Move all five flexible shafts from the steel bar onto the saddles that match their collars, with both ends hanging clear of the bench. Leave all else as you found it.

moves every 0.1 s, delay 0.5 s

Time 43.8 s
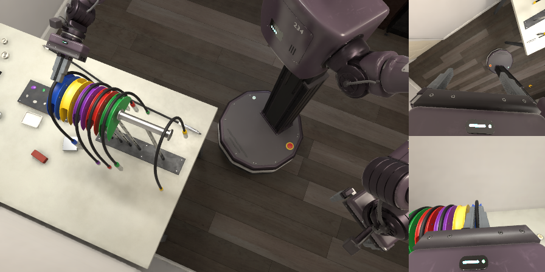C573 R394735363465531412407500537008e481720469 L595704261501600500445500583110e642637321

hold
hold
hold
hold
hold
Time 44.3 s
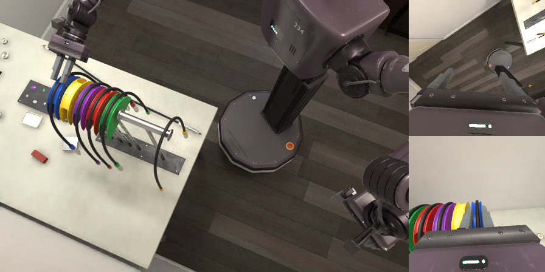C573 R395736364465531412407500537020e481721470 L595704261501600500445500583110e642637321

hold
R502499501
R502499500
hold
hold
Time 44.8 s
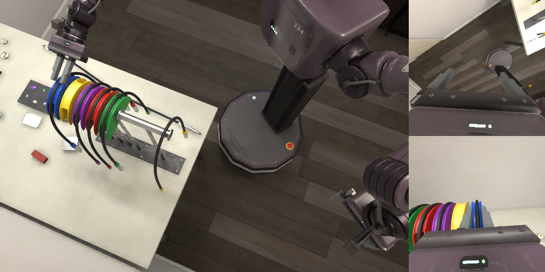C573 R395736364465531412407500537020e481721470 L595704261501600500445500583110e642637321

hold
hold
hold
hold
hold
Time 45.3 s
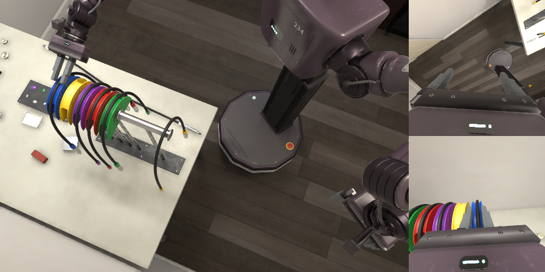C573 R395736364465531412407500537020e481721470 L595704261501600500445500583110e642637321

hold
hold
R505492504
R511484507
R524483502
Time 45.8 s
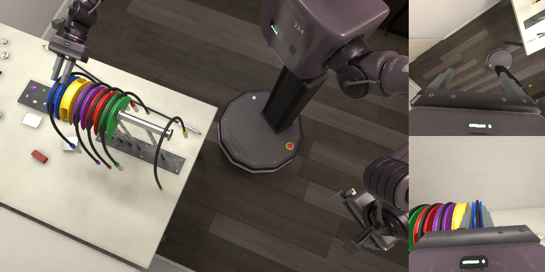C573 R395736364465531412407500537020e481721470 L595704261501600500445500583110e642637321

R538486494e507499518
R546492487
R549497482501500500500
R549500480
R548499481
